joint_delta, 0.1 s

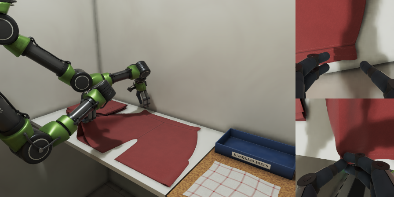R joints -39 18 94 66 -97 111, 363 214 113, -25 34 -91, 53 -73 -42, 0, tips 0 -5 141, 12 7 144, -12 5 144. L joints 14 42 56 -36 -90 -90, 705 439 72, 16 -3 -99, -24 97 -6, 55, tips 0 36 146, 12 -35 147, -12 -35 147. Torso joints 597. Base. Camera 407 -853 588, 23 91 -34, 97 -25 -1

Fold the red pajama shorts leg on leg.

Rt500521486i500480490m500483490 L500499496500504503501t500500500i500500500m500500500 B500500500
